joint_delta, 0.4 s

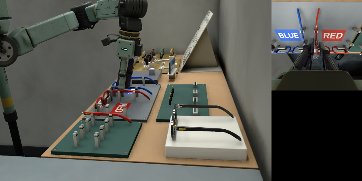R joints -56 104 84 104 -114 -100 -51, 661 19 873, -21 0 -98, 1 -100 0, 16. Torso joints 581. Camera 903 -825 1119, -22 93 -30, 98 21 -7

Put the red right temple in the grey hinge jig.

R562519492502472509434500
